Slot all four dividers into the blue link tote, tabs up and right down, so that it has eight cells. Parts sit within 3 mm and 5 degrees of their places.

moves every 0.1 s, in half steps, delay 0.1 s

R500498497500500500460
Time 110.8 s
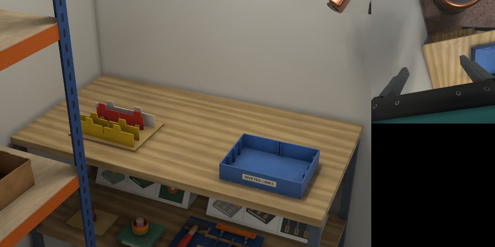C529 R645653649500600500458500409110

R495500496500500500460
R482502496500500500460
R456510495501500502460
R425518494504500505460
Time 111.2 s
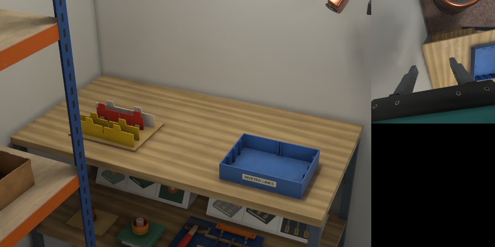C529 R643654649500600500458500409059

R396528496506500511479
R375532497508500517500
R363536498511500524500
R356536496513500530500
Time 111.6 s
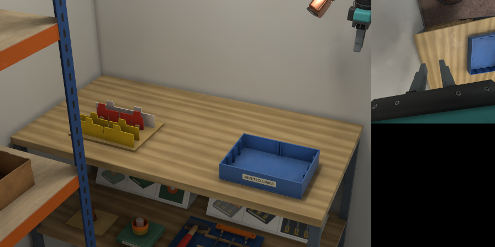C529 R626659649494600503458500409027

R355534497517500535500
R354534495518502537500
R353532498517502540500
R353534498517502540500
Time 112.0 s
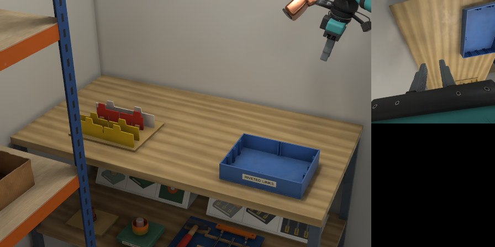C529 R601665649476596512457500410027

R354532500519500541500
R355532497519500538500
R355530497519500538500
R355530497519500538500
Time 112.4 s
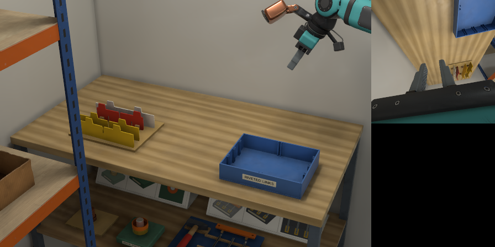C529 R573672649454586522457500410027

R356530499519502538500
R355528497520502540500
R355530497519502538500
R358530497518500537500
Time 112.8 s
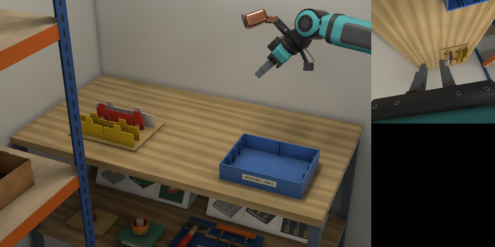C529 R552677649439574530456500410027

R359530496515500534500
R360530498513500528500
R359532496511500522500
R361534495
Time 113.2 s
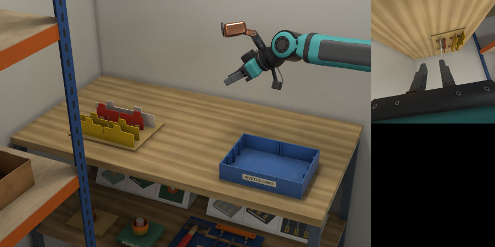C529 R528682649428559536456500410027

R361536495504502509500
R362536494
R364536495
R365536494
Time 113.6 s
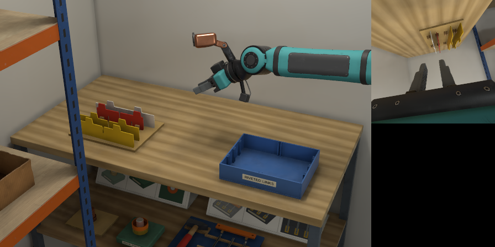C529 R504689649426555538455500411027

R365536494
R364536493
R366536496
R370534493
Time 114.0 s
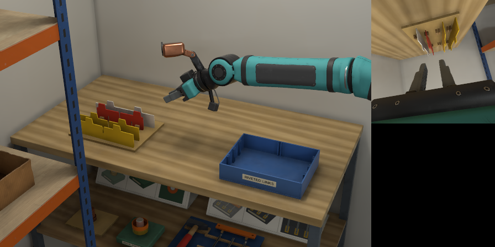C529 R481695648426555538455500411027

R384530495
R401524495
R428518497
R452512496
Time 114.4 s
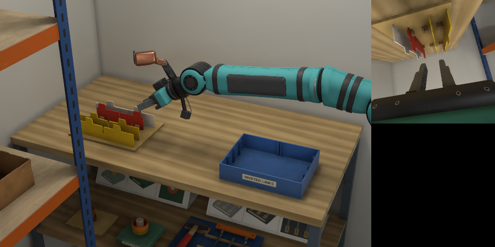C529 R462701648426555538455500411027

R472504496
hold
hold
hold
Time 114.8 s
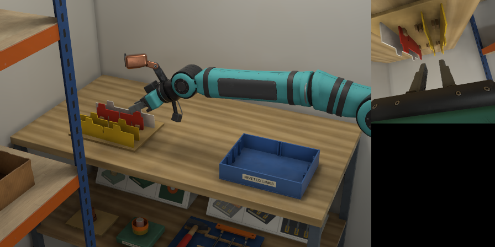C529 R456703647425555538455500411027

hold
hold
hold
R504494499
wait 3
R499498498
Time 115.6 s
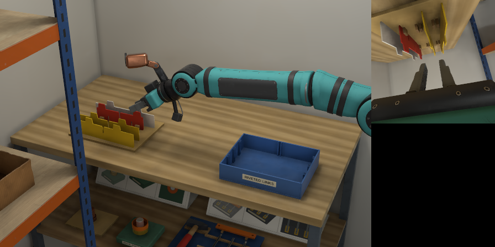C529 R457702647425555538455500411027

R494506502
R486516505
R474534515
R461550522500502500500
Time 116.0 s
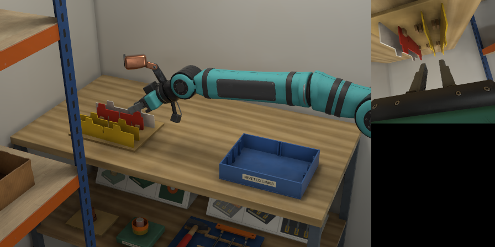C529 R455705648425555538455500411027

R454560525
R452562523
R460554520500500500500
R468542517
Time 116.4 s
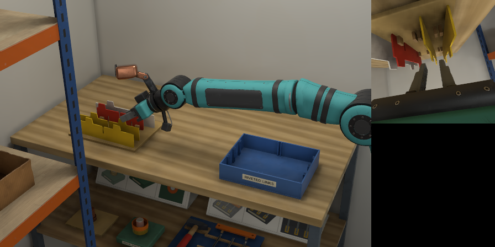C529 R448714652426555538454500411027

R477530512
R485518506
hold
hold
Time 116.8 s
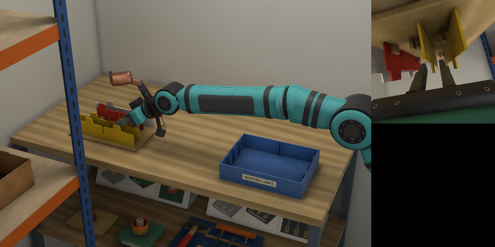C529 R443720654426555538454500411027

hold
R502498499500500500473
hold
hold
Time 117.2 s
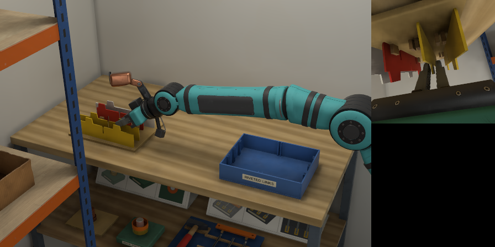C529 R443720654426555538454500411003

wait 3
R502484499
R502466499
R502434499
R506408498
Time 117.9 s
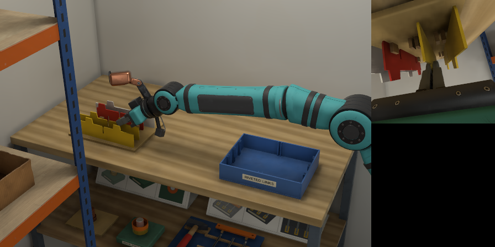C529 R443718654426555538454500411002

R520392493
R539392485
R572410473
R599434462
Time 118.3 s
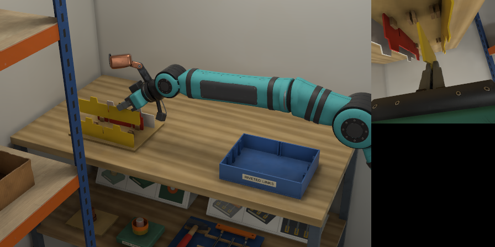C529 R446703654426555538454500411002

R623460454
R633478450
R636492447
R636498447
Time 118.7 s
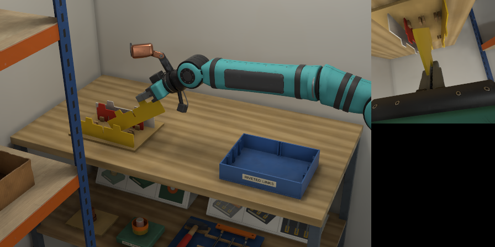C529 R464694647425554538454500411000

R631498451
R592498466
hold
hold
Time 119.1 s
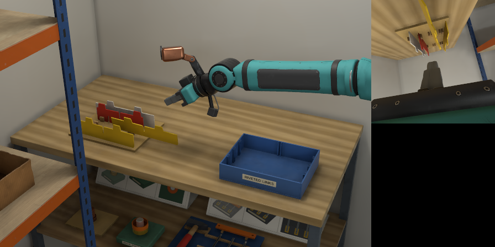C529 R485694639425554538454500411000

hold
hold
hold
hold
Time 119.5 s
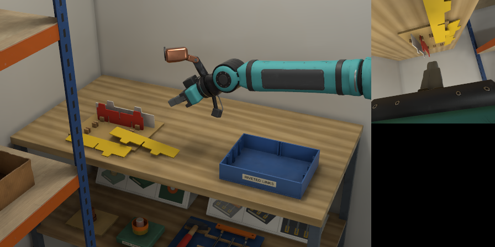C529 R486694638426555538454500411000

R492496493500500500540
R481496484500498500540
R468496474499494496539
R459496469497488492500
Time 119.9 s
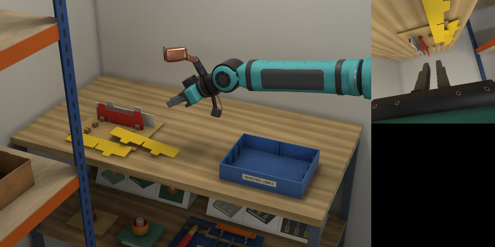C529 R485694638426555538455500411025

R461498469495478486500
R468502471494470482500
R478504474496464478500
R483504475496462475500
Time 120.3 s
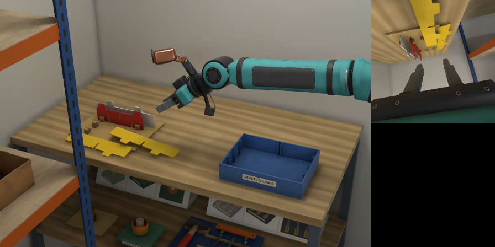C529 R478695632427562527466501406042

R486506478496462475500
R488508481498460474500
R491512482499460476500
R492514483501460474500
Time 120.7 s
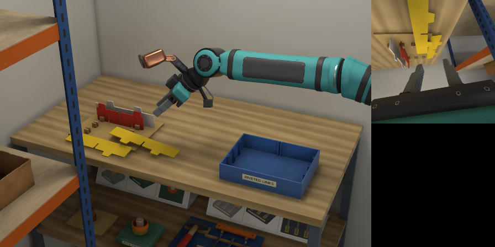C529 R476696629433573510489503401042

R494516485503460475500
R496516488505460474500
R497518490508460474500
R500518490509462476500
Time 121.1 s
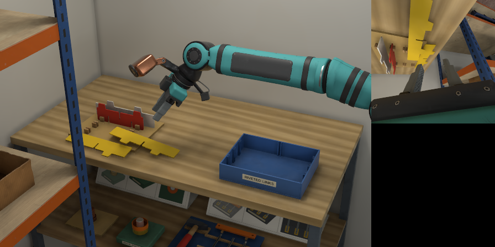C529 R474699627442581499510505401042

R500520490510460477500
R501520492510460477500
R500520493513460478500
R501520494513462478500
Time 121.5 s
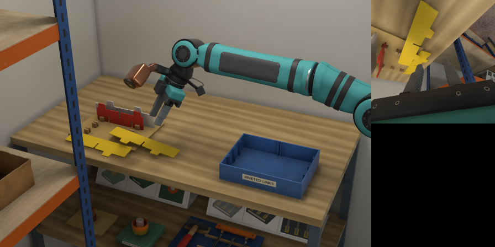C529 R474703625455589492533508406042

R501518494514462479500
R502520496516460481500
R502520496518460481500
R503520498520460483500
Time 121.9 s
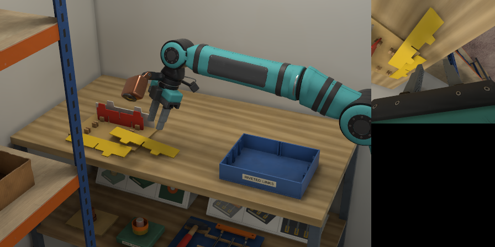C529 R474706625468594491555510417042

R503518498521462484500
R503518500521462484500
R501520502522462486500
R501520502522462489500
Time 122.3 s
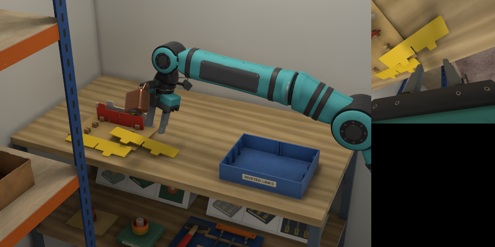C529 R474710625479598496573513433042

R503526500520464490500
R503534500520468493500
R500548500514478495500
R499556498
